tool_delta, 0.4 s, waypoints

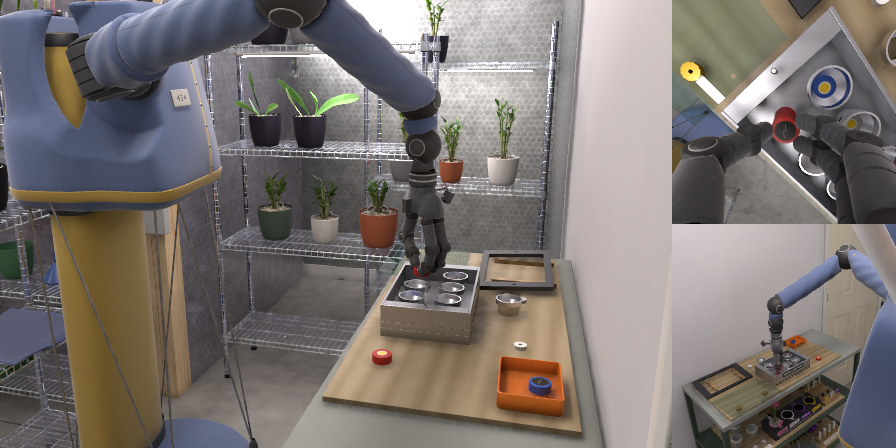R 185 452 1349, 0 100 -1, 49 -1 -87, 24, tips 0 -24 176, 15 22 177, -15 22 177. Base. Camera 551, 0 26 97, 100 1 0

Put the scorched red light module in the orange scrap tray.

R492530450499500507485t500505499i500494498m500496499 B500500500
